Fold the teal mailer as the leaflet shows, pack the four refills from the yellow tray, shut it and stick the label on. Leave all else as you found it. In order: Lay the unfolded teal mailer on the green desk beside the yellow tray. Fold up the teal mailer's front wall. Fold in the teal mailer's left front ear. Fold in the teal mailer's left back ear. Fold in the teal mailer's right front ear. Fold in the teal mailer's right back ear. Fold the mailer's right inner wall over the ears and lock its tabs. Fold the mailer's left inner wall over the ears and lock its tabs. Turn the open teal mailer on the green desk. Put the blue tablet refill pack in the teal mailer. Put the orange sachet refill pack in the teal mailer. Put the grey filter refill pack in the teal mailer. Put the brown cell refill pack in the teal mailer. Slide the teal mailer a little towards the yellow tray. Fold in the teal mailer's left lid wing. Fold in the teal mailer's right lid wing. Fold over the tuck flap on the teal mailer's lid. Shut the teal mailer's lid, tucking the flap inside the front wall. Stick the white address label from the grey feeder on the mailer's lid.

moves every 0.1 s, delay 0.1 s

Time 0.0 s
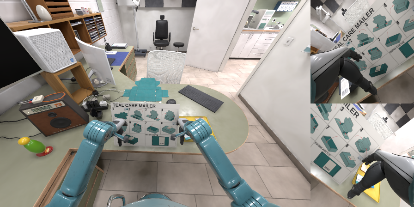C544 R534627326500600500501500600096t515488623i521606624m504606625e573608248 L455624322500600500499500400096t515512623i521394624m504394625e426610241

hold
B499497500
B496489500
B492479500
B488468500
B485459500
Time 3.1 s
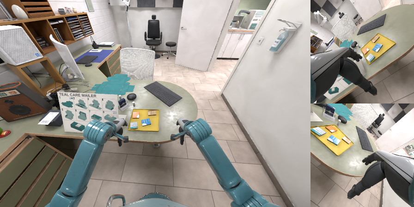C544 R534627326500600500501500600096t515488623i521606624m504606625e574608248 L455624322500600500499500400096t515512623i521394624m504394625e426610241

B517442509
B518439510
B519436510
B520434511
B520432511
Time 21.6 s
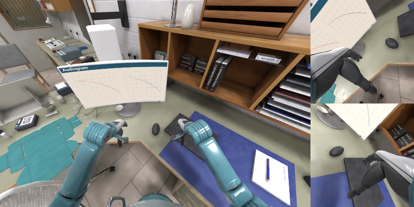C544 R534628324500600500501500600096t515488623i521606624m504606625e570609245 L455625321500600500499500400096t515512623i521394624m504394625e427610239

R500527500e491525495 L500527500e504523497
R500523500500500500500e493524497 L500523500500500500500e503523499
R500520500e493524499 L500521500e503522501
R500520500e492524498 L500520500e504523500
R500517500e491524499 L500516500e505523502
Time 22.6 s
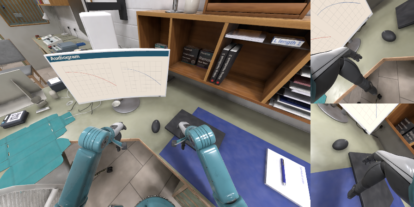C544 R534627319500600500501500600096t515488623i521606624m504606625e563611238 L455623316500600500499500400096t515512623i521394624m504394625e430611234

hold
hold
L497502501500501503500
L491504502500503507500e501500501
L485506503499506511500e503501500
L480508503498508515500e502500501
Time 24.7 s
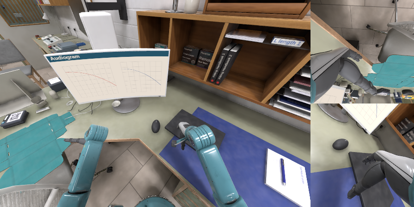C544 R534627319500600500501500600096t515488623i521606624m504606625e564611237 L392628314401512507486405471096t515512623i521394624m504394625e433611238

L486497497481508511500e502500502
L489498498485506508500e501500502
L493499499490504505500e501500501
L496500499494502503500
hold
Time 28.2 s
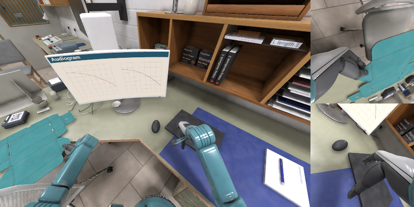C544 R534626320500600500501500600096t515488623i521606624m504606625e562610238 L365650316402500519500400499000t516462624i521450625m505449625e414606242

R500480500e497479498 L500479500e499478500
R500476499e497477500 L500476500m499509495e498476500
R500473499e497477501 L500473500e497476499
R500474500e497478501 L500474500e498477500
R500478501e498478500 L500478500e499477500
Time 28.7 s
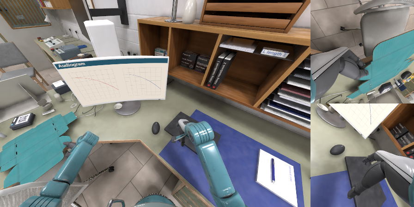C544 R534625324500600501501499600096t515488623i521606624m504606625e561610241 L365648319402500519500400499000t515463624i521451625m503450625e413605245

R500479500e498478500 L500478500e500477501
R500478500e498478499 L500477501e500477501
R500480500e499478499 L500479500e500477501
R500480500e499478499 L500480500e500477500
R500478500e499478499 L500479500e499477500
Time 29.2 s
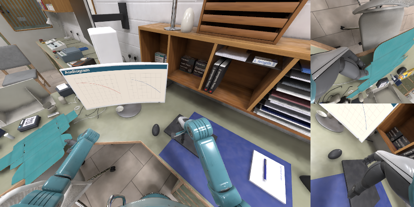C544 R534625327500600500501500600096t515488623i521606624m504606625e560609244 L365648322402500519499400499000t515463624i521451625m503450625e413604249

R500479500e498478499 L500478500e500477500
R500479500e498478499 L500478500e500477500
R500479500e499478499 L500479500e500477500
R500479500e499478499 L500480500e500477501
R500479500e499478499 L500479500e500477500
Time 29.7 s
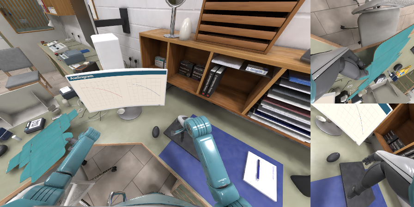C544 R534625329500600501501499600096t515488623i521606624m504606625e559609246 L365648325402500519499400499000t515463624i521451625m503451625e413603251

R500479500e499478499 L500479500e500478500
R500480500e499478499 L500479499e500478500
R500479500e499478500 L500478500500500501500e499478500
R500479500e499479500 L500479500e499478500
R500480500e499479500 L500480500e500479501
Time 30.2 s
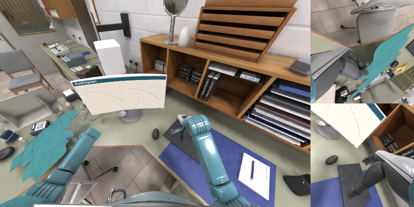C544 R534625331500600501501499600096t515488623i521606624m504606625e559609247 L365648327402500519500400499000t515463624i521451625m503451625e413603253

R500481500e499479499 L500481500e501479501
R501480500e499479499 L501480500e500478501
R501479500e499478500 L501479500e499478500
R500478500e499478500 L500478500e499478500
R500479500e499478500 L499479500e500478501
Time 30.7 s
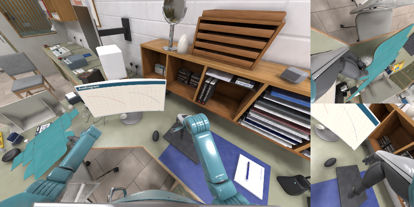C544 R534625332500600500501500600096t515488623i521606624m504606625e558609248 L366648328402500519500400499000t515463624i521451625m503451625e413602255

R500479500e498478500 L500479500e500478501
R500480500e498479499 L500480500e500478501
R500479500e499479500 L500478500e499478500
R500480500e499479500 L500479500e499478500
R500480500e499479500 L500479500t502472487m502507496e499478501
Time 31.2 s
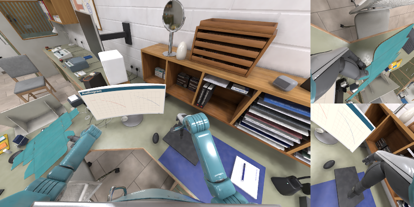C544 R534625333500600501501499600096t515488623i521606624m504606625e558609248 L365649328402500519500400499000t515463624i521451625m503451625e412602256

R500480499499500500500e498479500 L500480500e499478501
R500481500e498479499 L500481500e500478501
R500484500e499479497 L500484500e501478502
R500488500e499483497 L500488500e500482502
R500491500e499490498 L500492500e499489501
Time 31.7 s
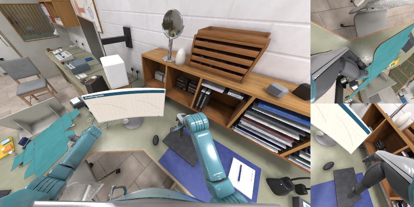C544 R534627333500600500501500600096t515488623i521606624m504606625e557609248 L365650329402500519500400499000t515463624i521451625m504450625e412602257

Re499496499 L500496499e499495500
hold
hold
L500499500
B498501500
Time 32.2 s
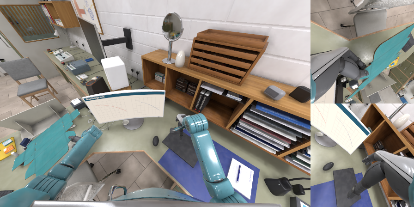C544 R534628334500600500501500600096t515488623i521606624m504606625e557610248 L366651329402500519500400499000t515463624i521451625m504450625e412602257

B494504500
B490508500
B486513499
B481517499
B477520499
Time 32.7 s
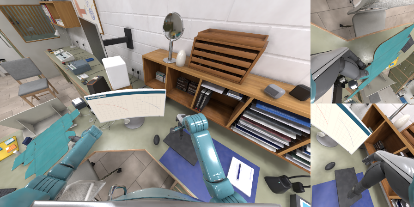C544 R534627334500600500501500600096t515488623i521606624m504606625e555610247 L365651329402500519500400499000t515463624i521451625m504450625e411602256

Lm501507497 B473523499
B469526498
B465530498
B461533498
B458535499
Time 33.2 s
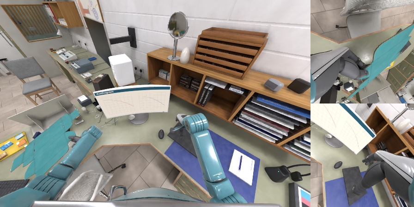C544 R534627334500600500501500600096t515488623i521606624m504606625e554610245 L365651329402500519500400499000t515463624i521451625m504450625e410602255

B455538498
B453540498
B451542498
B448544498
B447545497
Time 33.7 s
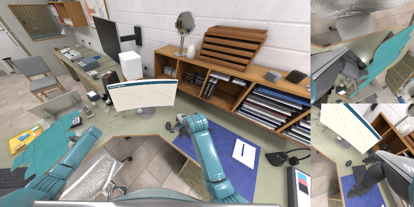C544 R534627334500600500501500600096t515488623i521606624m504606625e554610245 L365651329402500519500400499000t515463624i521451625m504450625e409602254

B446546497
B445547498
B444548498
B444548498
B444547497
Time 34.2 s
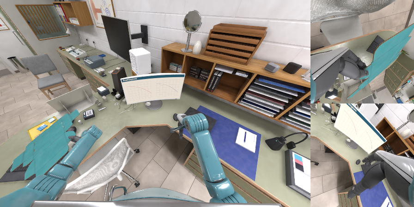C544 R534627334500600500501500600096t515488623i521606624m504606625e554610245 L365651329402500519500400499000t515463624i521451625m504450625e409602254

B445546497
B446546498
Lt503471487m500507497 B448545498
B450543498
B452541498
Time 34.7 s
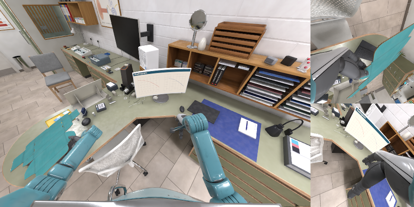C544 R534627334500600500501500600096t515488623i521606624m504606625e555610245 L366651329402500519500400499000t515463624i521451625m504450625e410602255

B454539498
B457537498
B460534498
B463531498
B467528499
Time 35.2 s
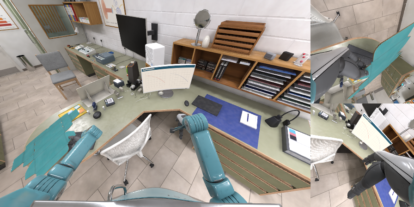C544 R534627334500600500501500600096t515488623i521606624m504606625e556610246 L366651329402500519500400499000t515463624i521451625m504450625e411602255

B471525499
B475521499
B479517499
B483514499
B488510499
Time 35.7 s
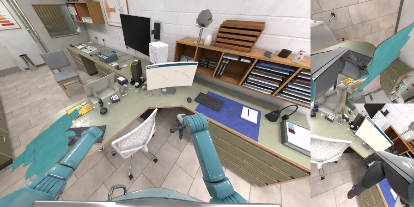C544 R534627334500600500501500600096t515488623i521606624m504606625e556610247 L366651329402500519500400499000t515463624i521451625m504450625e412602256

B493506500
B497503500
B498503499
B498507498
B496512496
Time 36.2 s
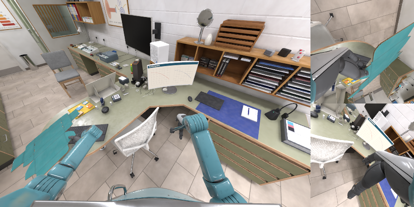C544 R534627333500600500501500600096t515488623i521606624m504606625e556610247 L365651329402500519500400499000t515463624i521451625m504450625e411602257

B493517495
B491523493
B490528492
B488532490
B486536489
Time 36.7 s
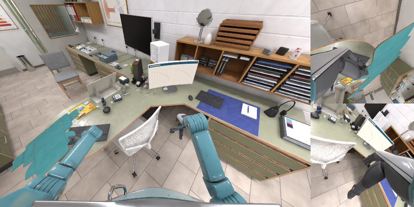C544 R534627334500600500501500600096t515488623i521606624m504606625e555610247 L365650329402500519500400499000t515463624i521451625m504450625e410602257

B485540487
B484544486
B482548485
B481551484
B480555483
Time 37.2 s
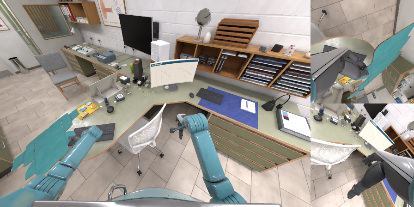C544 R534627334500600500501500600096t515488623i521606624m504606625e554610246 L365651329402500519500400499000t515463624i521451625m504450625e409602256

B479558482
B478561481
B477563480
B477565480
B476566479
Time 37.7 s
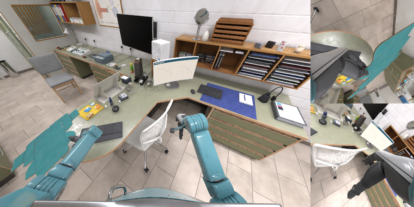C544 R534627334500600500501500600096t515488623i521606624m504606625e553610246 L365651329402500519500400499000t515463624i521451625m504450625e409602256

B476568479
B475569479
B475570479
B475570478
B475570478
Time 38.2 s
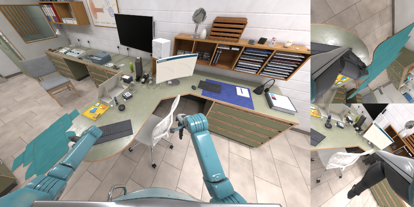C544 R534627334500600500501500600096t515488623i521606624m504606625e553610246 L366651329402500519500400499000t515463624i521451625m504450625e408602256

B475569478
B475568479
B476567479
B476565480
B477563480
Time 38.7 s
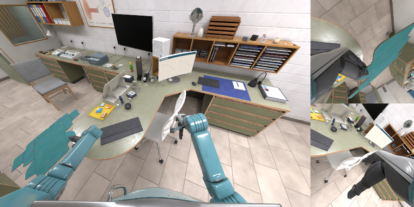C544 R534627334500600500501500600096t515488623i521606624m504606625e554610246 L366651329402500519500400499000t515463624i521451625m504450625e409602257

B478561481
B479559482
B480556483
B481552484
B482548485
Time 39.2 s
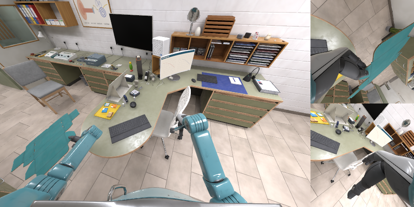C544 R534627334500600500501500600096t515488623i521606624m504606625e555610247 L366651329402500519500400499000t515463624i521451625m504450625e410602257

B483545486
B485541487
B487537488
B488532490
B489528491
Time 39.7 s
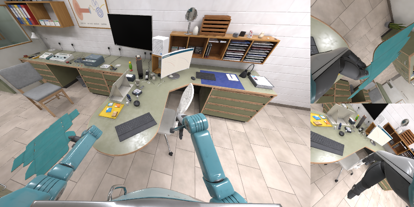C544 R534627334500600500501500600096t515488623i521606624m504606625e556610247 L366651329402500519500400499000t515463624i521451625m504450625e411602257

B491523493
B493518494
B495513496
B497508497
hold
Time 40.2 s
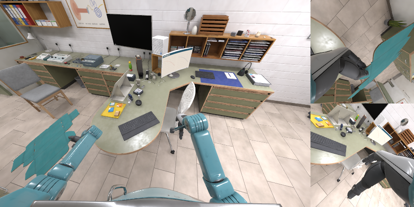C544 R534627334500600500501500600096t515488623i521606624m504606625e557610248 L366651329402500519500400499000t515463624i521451625m504450625e412602257

Lt504471486m501507496 B500503499
B500507497
B499512494
B498517492
B497523490
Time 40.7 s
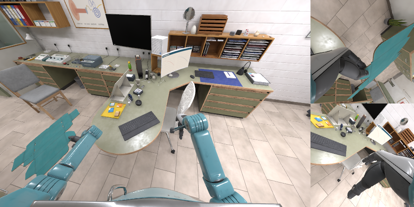C544 R534627334500600500501500600096t515488623i521606624m504606625e555610248 L365651329402500519500400499000t516463624i521451625m504450625e411602257

B497528487
B497532485
B497536483
B496540481
B496545479
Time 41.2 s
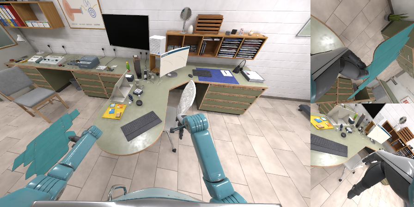C544 R534627334500600500501500600096t515488623i521606624m504606625e554610247 L365651329402500519500400499000t516463624i521451625m504450625e410602257

B496549477
B496552475
B495555473
B495559472
B495562471
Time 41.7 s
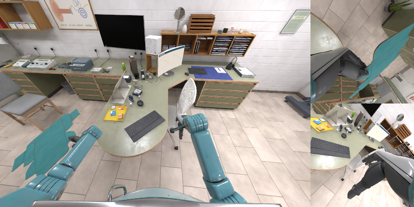C544 R534627334500600500501500600096t515488623i521606624m504606625e553610247 L365651329402500519500400499000t516463624i521451625m504450625e409602257

B495565470
B495567468
B495569467
B495571466
B494572466
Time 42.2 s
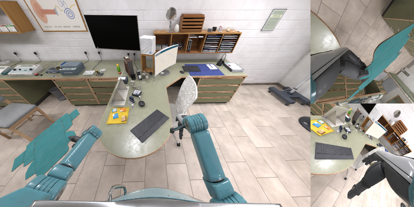C544 R534627334500600500501500600096t515488623i521606624m504606625e553610247 L365651329402500519500400499000t516463624i521451625m504450625e408602258

B494573466
B494574465
B495574465
B495574465
B495574465
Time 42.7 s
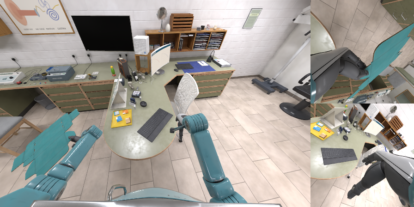C544 R534627334500600500501500600096t515488623i521606624m504606625e553610247 L366651329402500519500400499000t516463624i521451625m504450625e408602258

B494573465
B494572466
B494571467
Lt503470486m500506497 B495569467
B495567468
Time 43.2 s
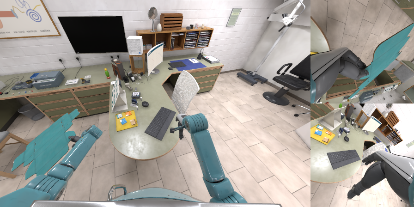C544 R534627334500600500501500600096t515488623i521606624m504606625e553610247 L366651329402500519500400499000t516463624i521451625m504450625e409602258

B495564469
B495562471
B495559472
B495556474
B496552475
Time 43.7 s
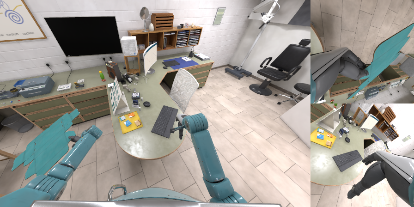C544 R534627334500600500501500600096t515488623i521606624m504606625e554610247 L366651329402500519500400499000t515463624i521451625m503450625e410602258

B496548477
B496544479
B496540481
B497536483
B497532485
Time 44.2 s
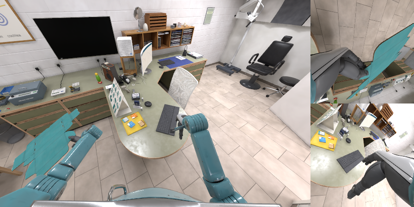C544 R534627334500600500501500600096t515488623i521606624m504606625e555610248 L366651329402500519500400499000t515463624i521451625m503450625e411602257

B497527487
B498522489
B499517492
B499512495
B499507497
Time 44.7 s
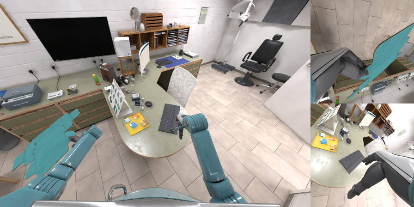C544 R534627334500600500501500600096t515488623i521606624m504606625e557610248 L366651329402500519500400499000t515463624i521451625m503450625e412602257

hold
hold
hold
hold
hold
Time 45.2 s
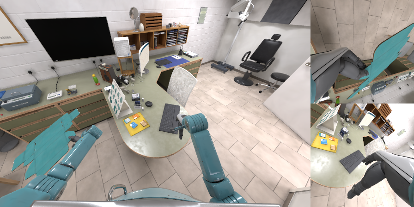C544 R534627334500600500501500600096t515488623i521606624m504606625e556610248 L365650329402500519500400499000t515463624i521451625m503450625e412602257

hold
hold
hold
R517494492504489497500t500504501i500497501m500496500e538500494
R533488484508478494500t500509501i500491501m500491500e570497485
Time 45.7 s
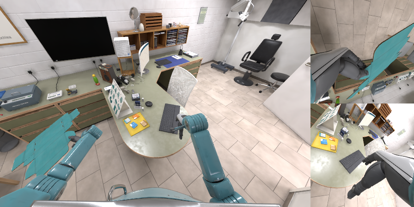C544 R537626333502600502495498600096t515489623i521605624m504606625e563610247 L366651329402500519500400499000t515463624i521451625m503450625e412602257

R542485478510473493500t500511501i500489501m500488500e576491477
R542485478510472493500t500512500i500488500m500488500
R541485479510472493500t500504500i500499500m500499500
R540485479510472493500t500513501i500493501m500496500
R540485479510473493500t500502500i500497500m500496500
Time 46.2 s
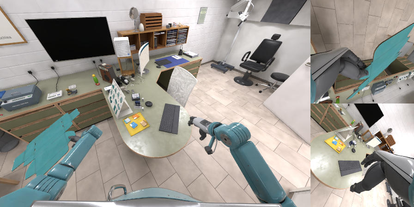C544 R558619322509597523447485583076t515503625i521593626m504594625e600600233 L366651329402500519500400499000t515463624i521451625m503450625e412602257

R542486479510473493500t500511500i500493500m500495500
R542486479510473493500t500497499i500503499m500499500e554440466
R541485479510473493500i500501500m500499500e543438469
R541486480510473493500e528448472
R538487483509475493500i500499500e512470477
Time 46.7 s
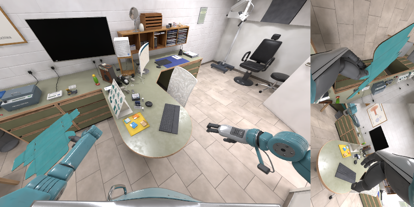C544 R580610312504589545412482544069t515505624i521590626m504590625e625571216 L365651329402500519500400499000t515463624i521451625m503450625e412602257

R525491490506484496500e503488486
hold
R501501499
hold
R500500499500500500500
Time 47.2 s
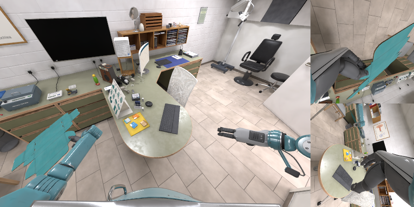C544 R586608310500587550406483530070t515504624i521589626m504589625e625568212 L366651329402500519500400499000t515463624i521451625m503450625e412602257

hold
L503496505503498499500
L507490514510495495500
L510485521514493492500
L511483523515493491500
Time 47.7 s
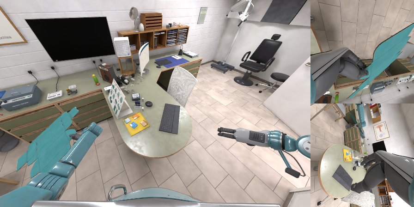C544 R586608310500587550406483530070t515504624i521589626m504589625e625568212 L368647334401505513494401488000t515463624i521451625m503450625e413602260

L512483523515493491500
L512482523515493491500
L514479525516492490500
L517475528518491488500
L520471530519490486500
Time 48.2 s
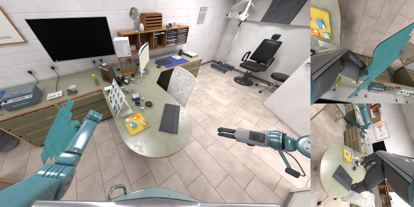C544 R586608310500587550406483530070t515504624i521589626m504589625e625568212 L375637346402522502479412458000t515463624i521451625m503450625e418599267

L522468530519490485500
L523467528518490485500
L524465527517490485500
L526463526516491483500e507487520
L528459526517491482500e500484519
